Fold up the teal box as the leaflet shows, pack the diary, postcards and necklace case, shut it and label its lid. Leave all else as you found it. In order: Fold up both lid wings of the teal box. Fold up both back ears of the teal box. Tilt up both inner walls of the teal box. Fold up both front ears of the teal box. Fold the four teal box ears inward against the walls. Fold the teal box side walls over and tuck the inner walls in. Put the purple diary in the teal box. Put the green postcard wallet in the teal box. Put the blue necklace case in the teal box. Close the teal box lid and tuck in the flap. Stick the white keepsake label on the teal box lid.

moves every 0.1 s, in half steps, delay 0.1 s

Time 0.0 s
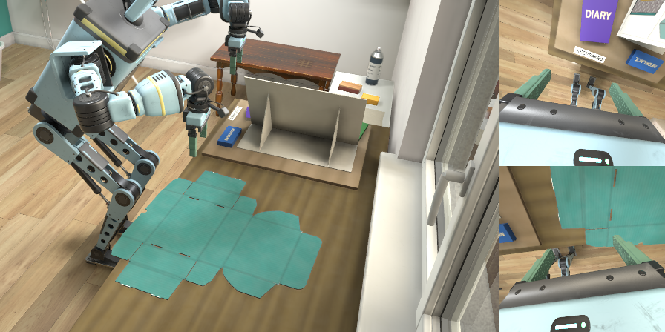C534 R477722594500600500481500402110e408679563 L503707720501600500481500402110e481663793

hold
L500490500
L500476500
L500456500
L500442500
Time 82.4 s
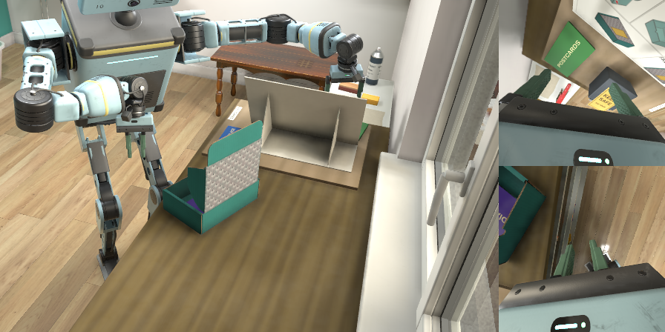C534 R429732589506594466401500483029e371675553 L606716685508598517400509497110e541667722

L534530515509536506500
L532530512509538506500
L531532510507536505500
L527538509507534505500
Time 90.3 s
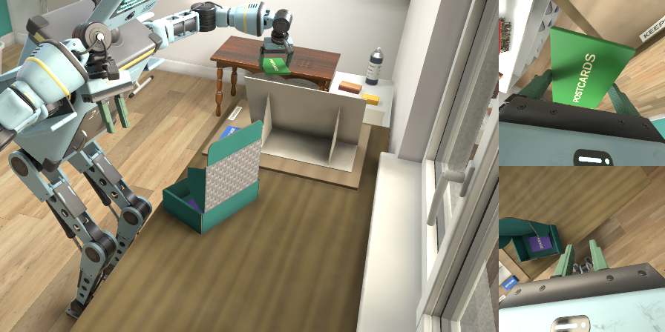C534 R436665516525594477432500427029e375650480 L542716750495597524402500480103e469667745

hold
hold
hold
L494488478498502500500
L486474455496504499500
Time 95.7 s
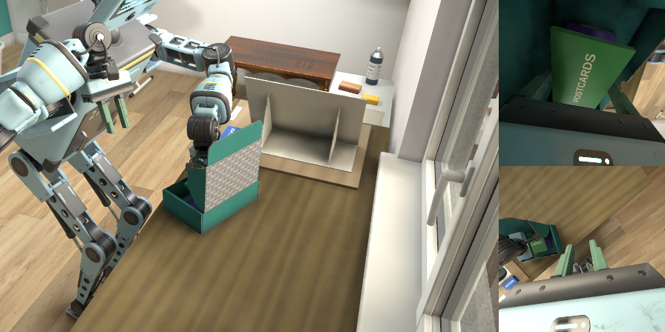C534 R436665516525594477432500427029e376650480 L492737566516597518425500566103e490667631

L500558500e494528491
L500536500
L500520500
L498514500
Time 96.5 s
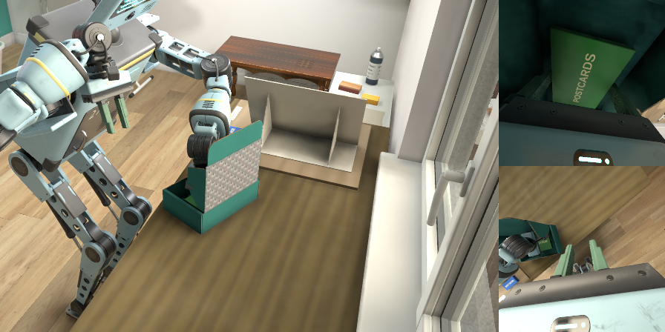C534 R436665516525594477432500427029e375650480 L493750566516597518425500566110e489674629

hold
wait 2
L500474500
L500448502
L495422507
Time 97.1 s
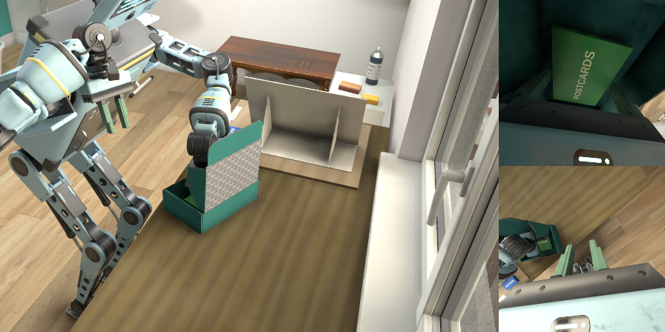C534 R436665516525594477432500427029e375650480 L493747566516597518425500566110e489673629

L485410515e510440520
L472408529500498500500
L461414544
L473414546502492498500
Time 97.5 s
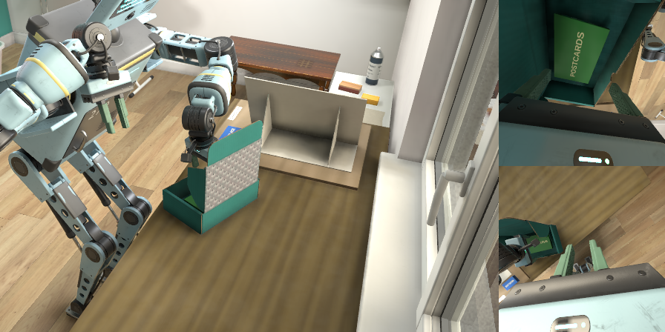C534 R436665516525594477432500427029e375650480 L488728571517597518425501566110e491661634

L492408543500486498500e507440538
L504404545500482498500
L511410551501482496500
L516428568501484496500
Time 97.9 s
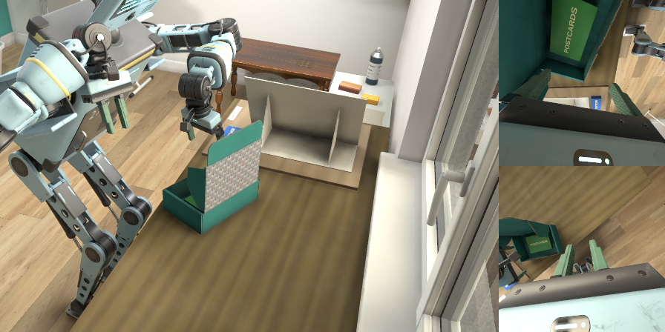C534 R436665516525594477432500427029e376650480 L486708581517597519419503558110e494649643

L520452585498486498500
L524482598498488498500e520482597
L524506600498490498500
L524518600498492498500
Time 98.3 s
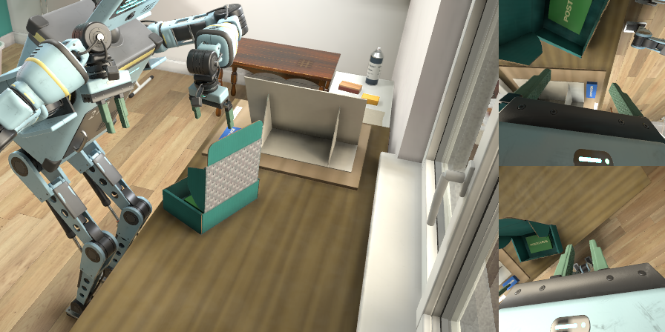C534 R436665516525594477432500427029e375650480 L491700600517597519413506550110e497643661

L524526600498492498467
L522528600498492498500e503516604
L520532597498492498500e495518601
L518536597498490498500e489524600
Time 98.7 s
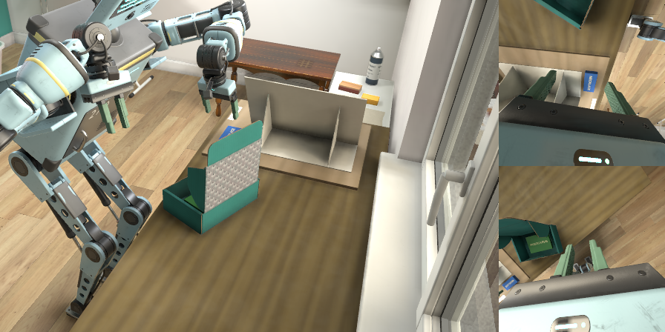C534 R436665516525594477432500427029e375650480 L495705622518597518411508544084e500646684

L516540597499490496500e484528597
L514544596499490496500
L513546594499490496500
L513550594499490496500
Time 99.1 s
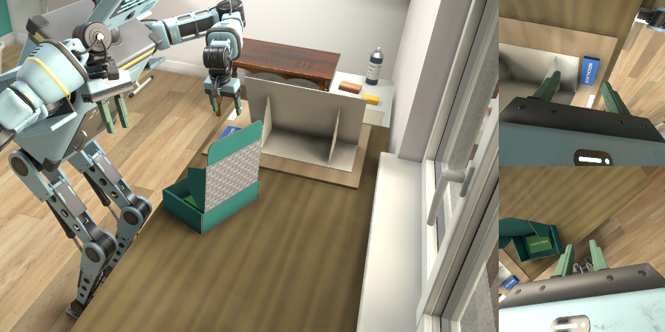C534 R436665516525594477432500427029e375650480 L499715643519596518408512537077e496652706

L510554585499490494500
L508562567501492496500
L506568544500496498500e481532537
L504570523e493522513
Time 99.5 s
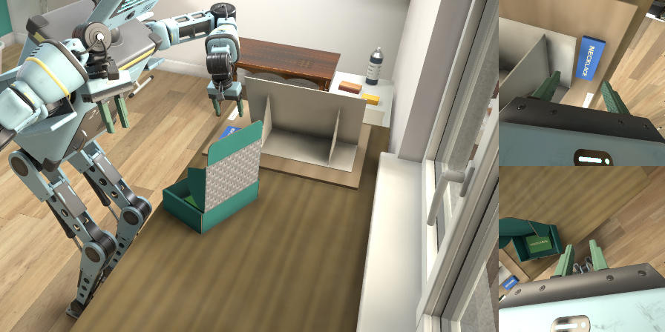C534 R436665516525594477432500427029e375650480 L501727659521596519406515531077e489661723

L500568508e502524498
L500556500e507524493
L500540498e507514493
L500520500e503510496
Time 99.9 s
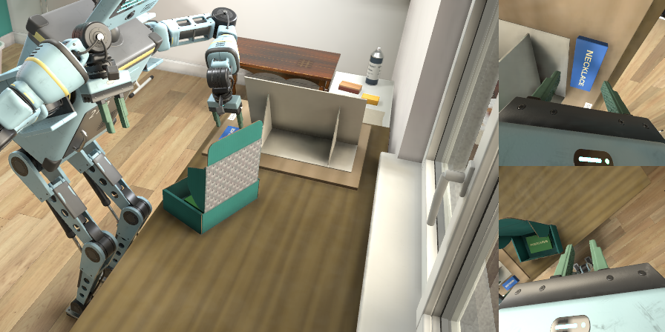C534 R436665516525594477432500427029e375650480 L501741661521596519406515531077e489666724

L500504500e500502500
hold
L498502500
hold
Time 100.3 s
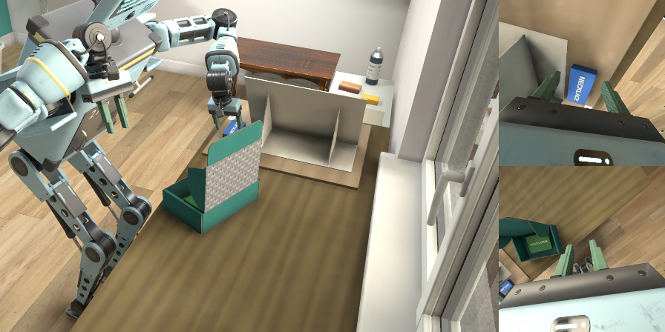C534 R436665516525594477432500427029e375650480 L501742661522596519406515531077e489667724

hold
hold
L504502511504500499497
L508506522511500496497
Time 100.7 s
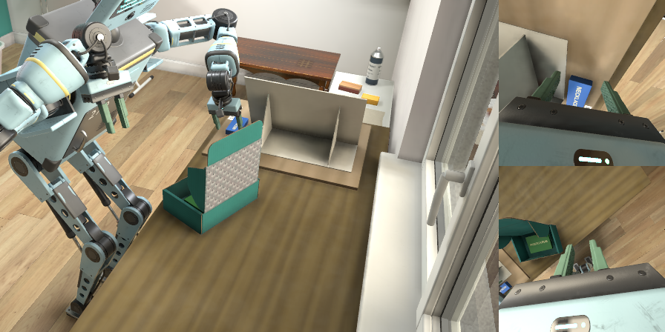C534 R436665516525594477432500427029e375650480 L501742661522596519406515531077e489667724

L511514529513502496500
L509520528513502496500
L507526518
L503528505
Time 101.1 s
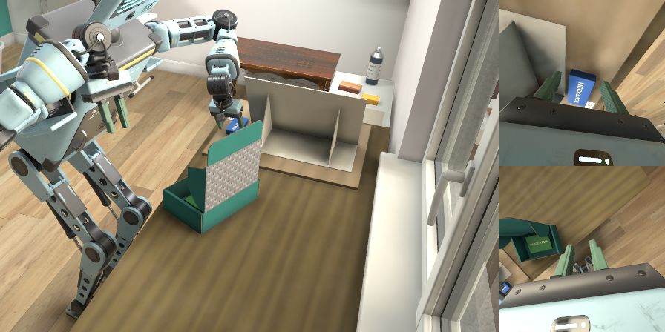C534 R436665516525594477432500427029e375650480 L503746667524593527407515533074e489668724

L500524500
L498518500
L500510500
hold
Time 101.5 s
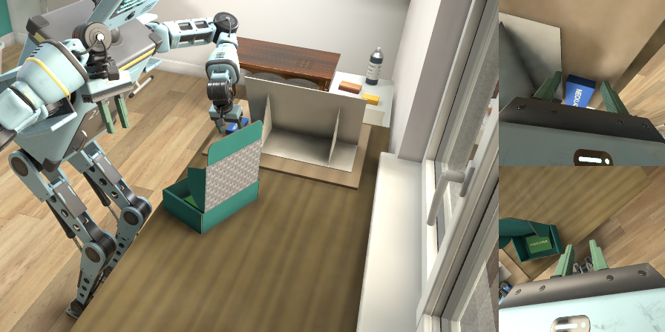C534 R436665516525594477432500427029e375650480 L504750667525593528407515533074e490671723

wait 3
L503500507502500500496
L503500515
L506500523500500500500
L509500530
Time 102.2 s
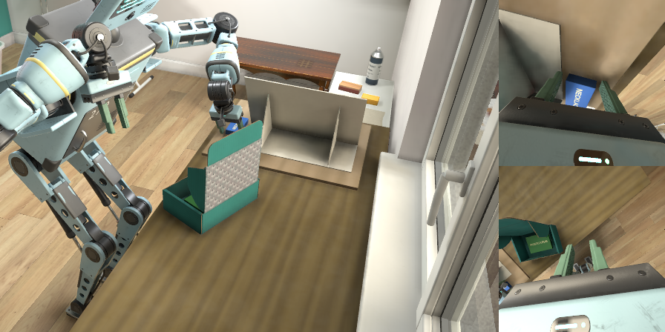C534 R436665516525594477432500427029e375650480 L504751668524593528407514533070e489671724

L507500526
L505500519
L502500509
L502500502
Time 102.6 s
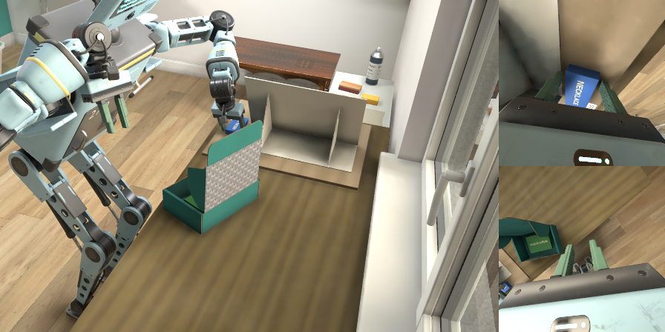C534 R436665516525594477432500427029e375650480 L505751674524593528407515533070e485671729

hold
hold
hold
L500500500500500500477
hold
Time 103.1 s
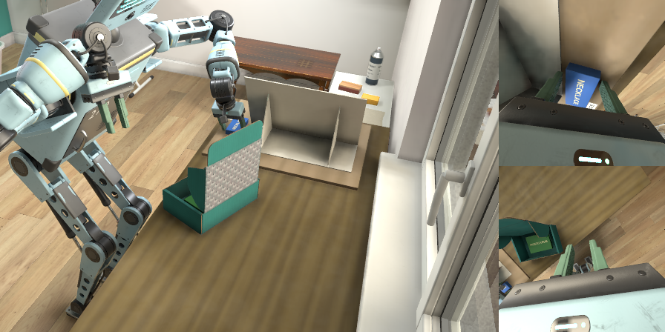C534 R436665516525594477432500427029e375650480 L506751674525593528407515533069e485671729

hold
hold
hold
hold
L494488501
